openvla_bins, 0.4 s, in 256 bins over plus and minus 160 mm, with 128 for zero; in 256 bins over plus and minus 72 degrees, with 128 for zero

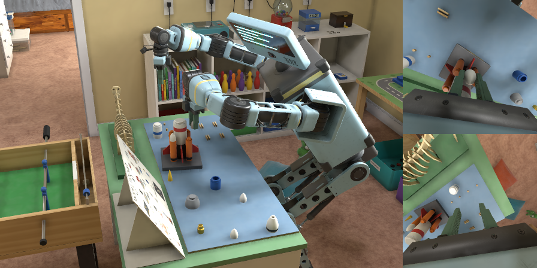R -182 -253 2167, 0 88 48, 10 -48 87, 42. L -32 -40 1978, 1 88 48, 46 42 -78, 25. Base. Camera 1096, 0 -88 -48

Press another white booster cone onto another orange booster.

128 128 128 128 128 128 98 109 127 145 128 128 128 0 128 128 128
